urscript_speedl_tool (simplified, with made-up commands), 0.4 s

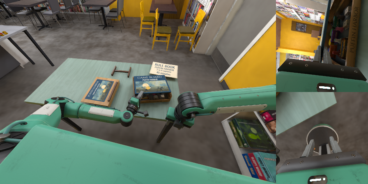R 188 519 192, 1 100 0, 92 0 -39, 50. L 25 537 417, 43 6 90, 0 100 -7, 8. Base. Camera 642, 0 78 62, 100 0 0

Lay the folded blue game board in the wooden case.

right: speedl(in_tool([0.000, 0.000, 0.000, 0.00, 0.00, 0.00]), a=5)
right: rq_move(140)
left: speedl(in_tool([0.003, 0.009, -0.001, 0.03, -0.02, -0.02]), a=5)
left: rq_move(252)
set_base([0.000, 0.000, 0.000])
